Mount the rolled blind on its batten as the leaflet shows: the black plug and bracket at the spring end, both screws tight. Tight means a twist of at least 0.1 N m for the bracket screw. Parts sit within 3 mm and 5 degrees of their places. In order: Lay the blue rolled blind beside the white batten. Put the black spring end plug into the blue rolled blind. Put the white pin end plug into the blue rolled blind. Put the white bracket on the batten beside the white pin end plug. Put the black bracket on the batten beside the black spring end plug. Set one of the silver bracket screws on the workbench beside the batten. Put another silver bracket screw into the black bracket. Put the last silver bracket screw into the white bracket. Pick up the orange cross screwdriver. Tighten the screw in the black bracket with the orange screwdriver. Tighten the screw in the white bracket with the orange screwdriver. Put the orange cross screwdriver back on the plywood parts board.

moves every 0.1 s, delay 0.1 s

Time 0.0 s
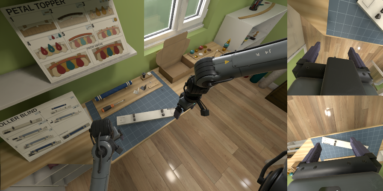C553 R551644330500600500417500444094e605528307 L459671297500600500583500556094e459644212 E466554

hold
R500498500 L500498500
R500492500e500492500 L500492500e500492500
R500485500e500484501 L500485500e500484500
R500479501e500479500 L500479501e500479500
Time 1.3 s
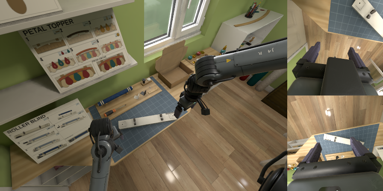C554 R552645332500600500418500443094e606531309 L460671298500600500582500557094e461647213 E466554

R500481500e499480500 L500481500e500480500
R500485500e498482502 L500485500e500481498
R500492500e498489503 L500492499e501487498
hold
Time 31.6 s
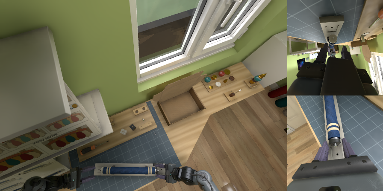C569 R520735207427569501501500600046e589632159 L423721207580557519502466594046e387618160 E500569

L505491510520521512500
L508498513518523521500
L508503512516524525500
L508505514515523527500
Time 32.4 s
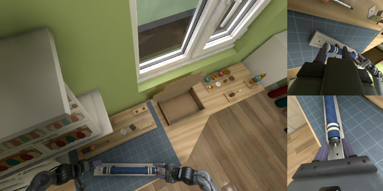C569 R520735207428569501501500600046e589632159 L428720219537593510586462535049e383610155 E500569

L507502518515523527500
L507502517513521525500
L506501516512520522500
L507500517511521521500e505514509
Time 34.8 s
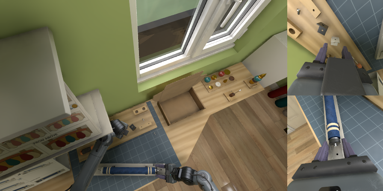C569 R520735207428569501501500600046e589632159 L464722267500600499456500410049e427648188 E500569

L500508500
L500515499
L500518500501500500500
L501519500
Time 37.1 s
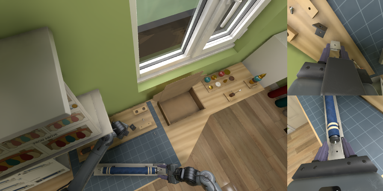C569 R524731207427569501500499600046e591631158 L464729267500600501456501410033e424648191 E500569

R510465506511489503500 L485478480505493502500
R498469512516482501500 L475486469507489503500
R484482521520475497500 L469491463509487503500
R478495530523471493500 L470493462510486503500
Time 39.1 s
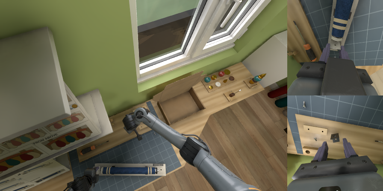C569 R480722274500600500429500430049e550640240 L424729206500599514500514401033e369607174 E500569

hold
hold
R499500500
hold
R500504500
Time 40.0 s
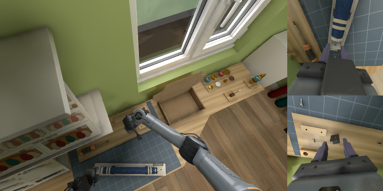C569 R480729274500600499429500430049e549640242 L424729206500599514500514401033e369607174 E500569

R500516499
R500511499
R500505501
hold
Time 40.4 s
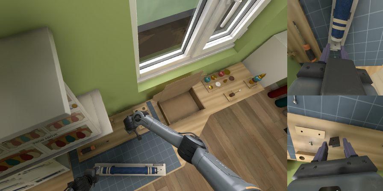C569 R480734274500600500429500430049e548639242 L424729206500599514500514401033e369607174 E500569

hold
R500500499500500500474
hold
hold
hold
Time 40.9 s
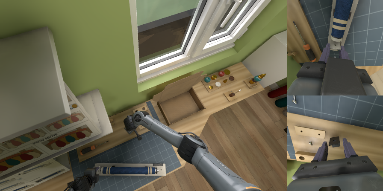C569 R480734274500600500429500430049e548639242 L424729206500599514500514401033e369607174 E500569

hold
hold
hold
hold
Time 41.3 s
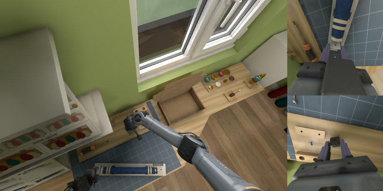C569 R480734274500600500429500430033e548639242 L424729206500599514500514401033e369607174 E500569

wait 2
R500491501
R500482499500501501500
R504475492500506505500
R509472483499512510500
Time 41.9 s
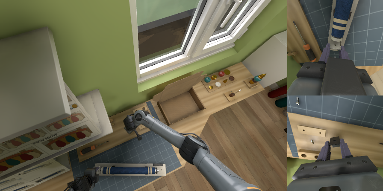C569 R480728273498600500427498431033e550640241 L424729206500599514500514401033e369607174 E500569

R517480472498520517500e557516462
R521490464498527523500
R524493460498530525500
R524492460498531525500
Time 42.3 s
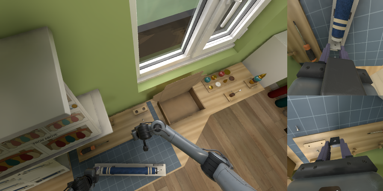C569 R489720258467594504411470464033e582646218 L425728206500599514500514401033e369607174 E500569

R524491462498534522500
R526492462497536518500
R528493463495537512500
R529494464493538507500
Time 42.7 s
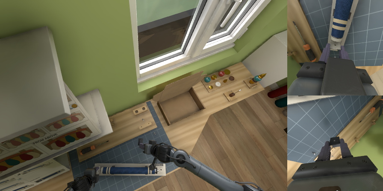C569 R501716241450584522417447514033e603637190 L425728206500599514500514401033e369607174 E500569

R529496465491539503500
R530498466489539499500
R529498467487538495500e490487457
R528498467486537493500
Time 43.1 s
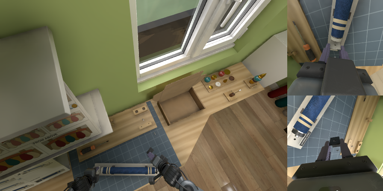C569 R512715228463587532436451560033e604631173 L424728206500599514500514401033e369607174 E500569

R527498466485536493500
R526499466484536493500
R524504467485535492500
R520510469486531492500e472499480
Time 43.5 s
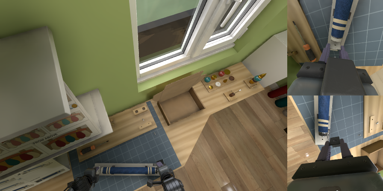C569 R524714214488596524476474594033e596626156 L425728206500599514500514401033e369607174 E500569

R511522479491520495500
R502531490496510497500
R498528496498504499500
R497519499
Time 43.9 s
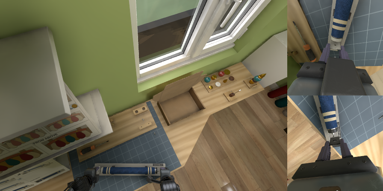C569 R527726206500599514500486599033e585628152 L424729206500599514500514401033e369607174 E500569

R499510500
hold
hold
hold
R499502500 L500503500500500501500
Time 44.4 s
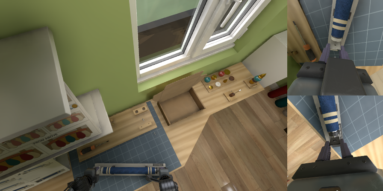C569 R527728206500599514500486599033e584629152 L424729206500599514500514401033e369607174 E500569

R499505500501499500500 L500505500500501501500
R499505500 L501504499500501501500
R499503499 L500502498
R500501498499500500500 L500501497499500500500
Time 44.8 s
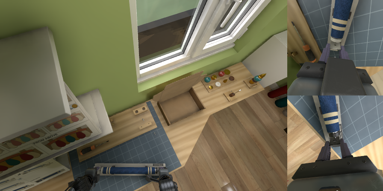C569 R526730206500599514499486599033e584629152 L425730206499599514499514401033e370609173 E500569

R500500498498500500500 L500501498497500500500
R500501500495500500500 L500501500494500500500
R499502501492500500500 L500501502492500500500
R499501502492500500500e497506505 L501501502492500500500
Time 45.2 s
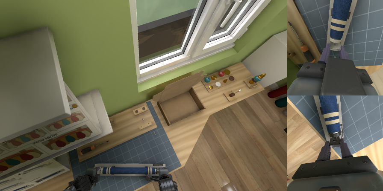C569 R526731205500599511499489599033e583630152 L425731205499600510499510400033e370609174 E500569

R499501502493500500500 L501501502493500500500
R499501502496500500500 L503501501
R496500501 L504500501
R494499500 L506500500
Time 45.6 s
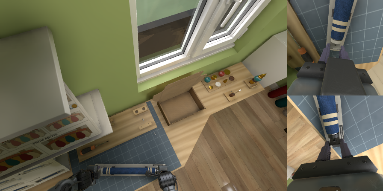C569 R525731206500600501499499600033e581632154 L426731206499600500499500400033e371611176 E500569

R493499500 L506500501
R494500500 L506500501
R494499500 L506500500
R497499500
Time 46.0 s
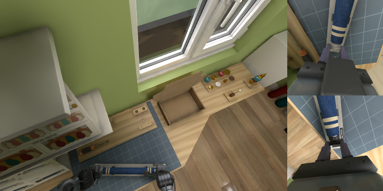C569 R523731206500600501499499600033e579633155 L428731207499600500499500400033e372613175 E500569

hold
hold
R499500500500500501513 L500500500500500500513
hold
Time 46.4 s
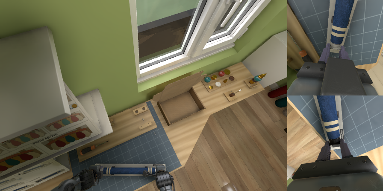C569 R523731206500600501499499600033e579633155 L429731207499600500499500400033e372613175 E500569

hold
L500500500
hold
hold
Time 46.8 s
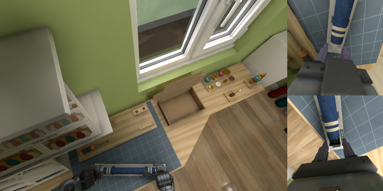C569 R522731206499600501499499600046e579633155 L429731207499600500499500400046e372613175 E500569

hold
hold
L500492500
L500482500500500500473
L499473503500497500500
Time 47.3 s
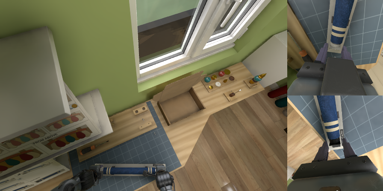C569 R522731206499600501499499600046e579633155 L429730207499600500499500400046e372612176 E500569

L501470510500491500500
L514481523500480500500
L528494536500468500500
L537502543500462500500
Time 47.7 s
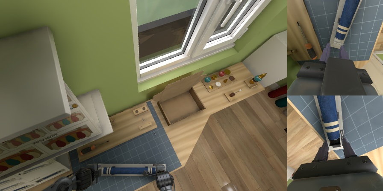C569 R522731206499600501499499600046e579633155 L431719212499600500514501401025e370609175 E500569

L538504544500461500500
L538504544500460500500
L538504544500460500500
L538504544501461500500
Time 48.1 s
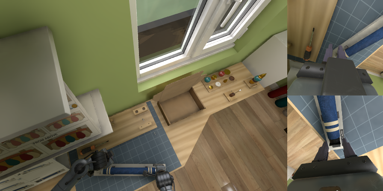C569 R522731206499600501499499600046e579633155 L447720231499600500568501427019e397631167 E500569

L538503544501461500500
L538503544501461500500
L539503544501461500500
L537503544501461500500
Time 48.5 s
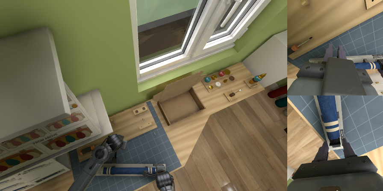C569 R522731206499600501499499600046e579633155 L466722253499600500599501486019e421646182 E500569

L537504544501461500500
L538505544500462500500
L537506543500464499500
L533510539501471500500
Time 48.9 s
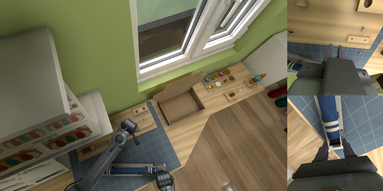C569 R522731206499600501499499600046e579633155 L483724272499600499590501544019e438650201 E500569

L529515534501479500500
L524520529501488500500
L520523524501495500500
L514520517
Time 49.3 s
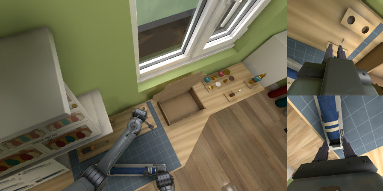C569 R522731206499600501499499600046e579633155 L494731286499600499574501567019e448648213 E500569

L509513510
L504507504
L501502501500500499500
hold
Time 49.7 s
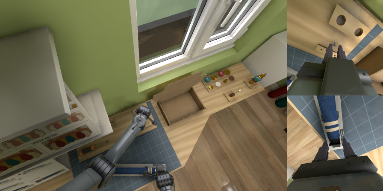C569 R522731206499600501499499600046e579633155 L499737291499600500573500568019e455646221 E500569

L500500500500500500500
L500500500
L500500500
L499504498500503500500
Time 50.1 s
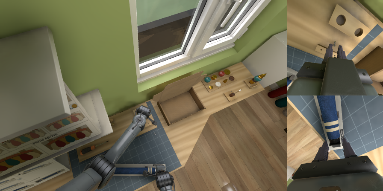C569 R522731206499600501499499600046e579633155 L499737291500600500573500568019e455646221 E500569

L499508497500505500500
L499510497500505500500
L500509499
L500508500500501500500
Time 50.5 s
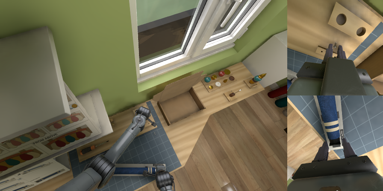C569 R522731206499600501499499600046e579633155 L498740290500600500577500564019e455646221 E500569

L500507500e498499505
L500505500
hold
hold
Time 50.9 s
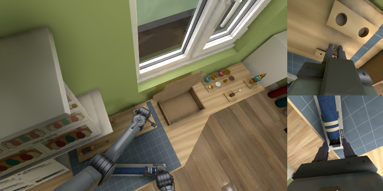C569 R522731206499600501499499600046e579633155 L498743290499600500578501563019e455645223 E500569

L501500500500500500481
L500500500
hold
hold
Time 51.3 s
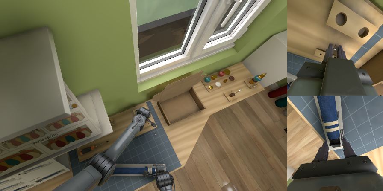C569 R522731206499600501499499600046e579633155 L499743290500600500578500563010e455645223 E500569

hold
hold
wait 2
R500491500 L500496500
R500482500e511500505 L500492500
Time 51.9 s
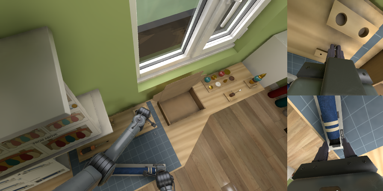C569 R522730206499600501499499600046e579633155 L498743290500600500578500563009e455645223 E500569

R504474501500496499500 L500489499
R507471503499491499474 L500485500
R506480505498480498500 L500479500
R503492509498469497500 L499476500501500500500
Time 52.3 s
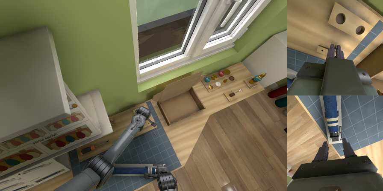C569 R524718207500600500483500599046e589634163 L499735290500600500578500563009e452647220 E500569

R501499512498463496500 L497475498502500499500
R500501511497461496500e516511549 L496476495503501498500
R500501512496460497500e514506542 L491480490507501496500
R500501511496461497500e509504533 L486485486511501493500
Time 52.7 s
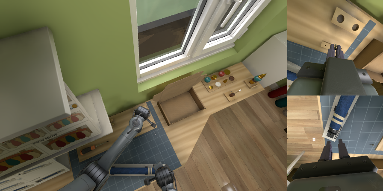C569 R525718212506600499437505577020e595639180 L497726288502600505578495562009e448648215 E500569

R499501510497461497500e505503528 L481492480514502491500
R499501511497461497500e503501523 L479497479516502490500
R500501512497461496500 L479499478517502490500
R500501512497461497500 L478499478517502490500
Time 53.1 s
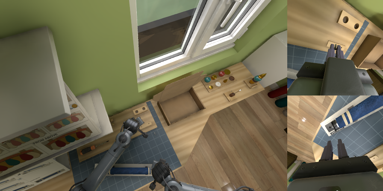C569 R525719218514599500403513519020e598640196 L488722279518594529577468555009e432648188 E500569

R499501513497461497500 L478499478515502491500e470486456
R499502513497461497500 L478499477513502492500
R499502514497461497500 L478498477510502494500
R499501512497461497500 L478499475507503496500
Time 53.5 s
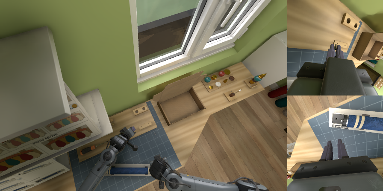C569 R524720223516599505407517467020e599640201 L479721270529585545574451546009e422644174 E500569

R499501513497461497500 L477500475504503499500
R498501514497461497500 L476500475501503500500
R498501514497461497500 L476501474498503502500
R498501514497461498500 L476501473495503505500
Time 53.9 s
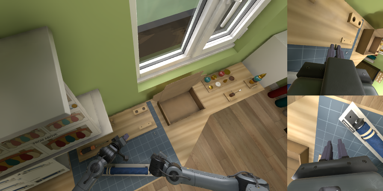C569 R524720229517598511444518419020e600640206 L469721258532582547575448540009e412636163 E500569

R499502514497461498500 L475502473492503507500
R498502514497462498500 L475502472490504509500
R497502514496462498500 L474502472487504511500e483490499
R498501514496461498500 L474502471485504512500
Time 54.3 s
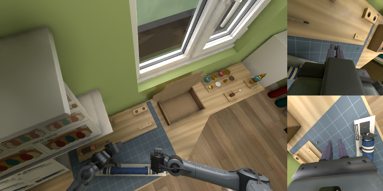C569 R523721236512598515509514401020e600639210 L456722244522592531584465542009e402629159 E500569

R498502514497461498500 L474503471485504512500
R498502514497461498500 L475505472485504512500
R497502514496461498500 L478509475486504511500
R497502515495461498500 L481513479489503509500
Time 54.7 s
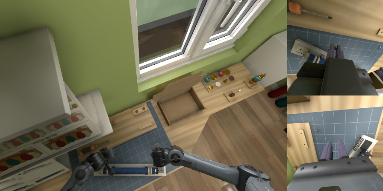C569 R521722242505599515564508424020e600639214 L445724232507599509590490541009e399628159 E500569

R498502515495461498500 L486517485492502506500
R497501514495461499500 L491521491494501504500
R498502515495461499500 L496523496
R498503515496461498500 L499523499
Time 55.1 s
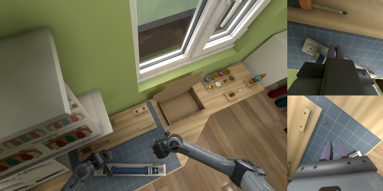C569 R521723249500600509597502474020e597639221 L441733228500600500592500540009e401630162 E500569

R497505516496461498500 L500521499
R498507518495463498500 L500517500e499506510
R499511522495466499500 L500513500
R497515524496470499500 L499509501
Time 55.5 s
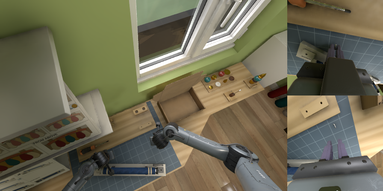C569 R519726257499600503595500531020e592637235 L440741227500600500592500540009e401633166 E500569

R498522526498481499500 L501507499
R498526526499492500500 L500506500
R499522520 L500506500
R499515513 L500505500500500501510
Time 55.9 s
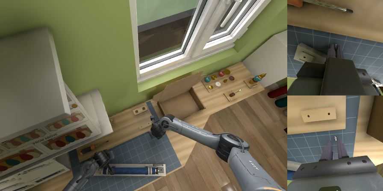C569 R519735266500600500588500548020e586635242 L441744227500600500592500540009e401633167 E500569

R500508506
hold
hold
hold
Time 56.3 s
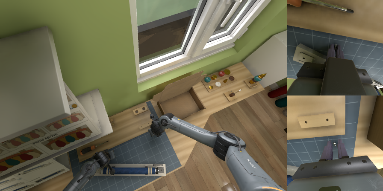C569 R518738269500600500588500548020e584635244 L441745227499600500592501540016e402634168 E500569

hold
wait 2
R500505499500503500500 L500497500
R499509498500507500500 L500493500
R498511498500507500500 L502489498
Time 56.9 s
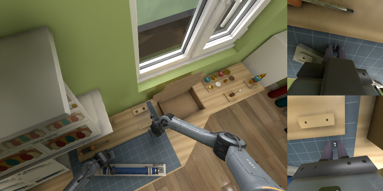C569 R519740269500600500589500545020e583636243 L441744227499600500592500540019e401633167 E500569

R499511499500505500500 L504487497
R500510499 L504489497
R500508500 L503493497
R499505500 L502497498
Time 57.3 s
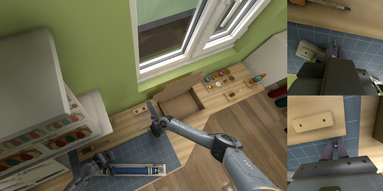C569 R518744268500600500592500539020e581637242 L442739226499600500592501540019e400632165 E500569

hold
hold
R501499500500500500480
hold
